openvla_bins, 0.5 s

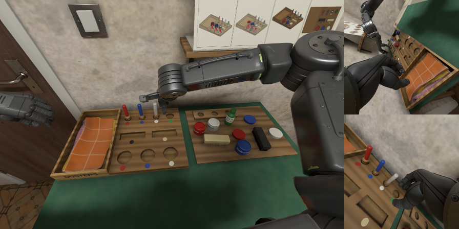R -35 -25 531, 0 70 72, -24 -70 68, 36, tips 12 15 104, 18 63 106, 4 64 105, -11 64 102, -23 65 92. L -374 24 389, -4 47 88, -99 7 -8, 19, tips 16 -28 105, 18 -60 105, 3 -60 105, -10 -61 102, -23 -62 92. Base. Head -12 46. Camera 1298, 0 -69 -72

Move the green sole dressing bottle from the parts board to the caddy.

178 128 135 128 136 136 184 128 120 128 128 136 128 128 137 128 128 137 128 128 135 128 128 128 128 128 128 128 58 128 128 128 128 128 128 128 128 128 128 128 128 128 128 128 128 128 128 128 128
